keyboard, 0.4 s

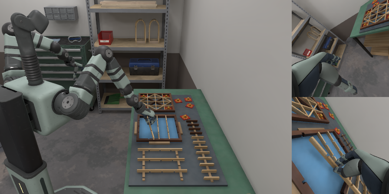R 28 757 1044, 3 100 -2, 99 -3 17, 1, tips 13 32 105, 20 46 105, 5 46 105, -8 36 47. L -456 581 1351, 0 100 0, -49 0 -87, 81, tips 13 10 103, 18 -89 104, 3 -89 105, -11 -90 102. Base. Camera 834, 0 48 88, 100 -1 0

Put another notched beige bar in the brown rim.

R> a4 f11 w35 e8 x1
